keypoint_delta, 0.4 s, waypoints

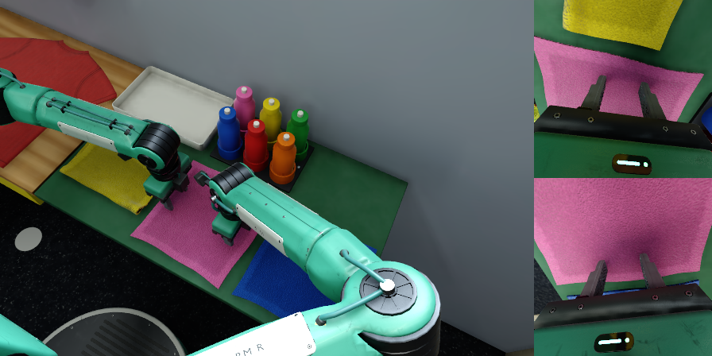R -45 814 344, -2 100 0, 47 1 88, 50. L -195 813 432, 0 100 0, 47 0 88, 50. Base. Camera 841, 3 86 51, 100 -4 0

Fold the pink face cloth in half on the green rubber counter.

R502507503 L499508503 B500500500
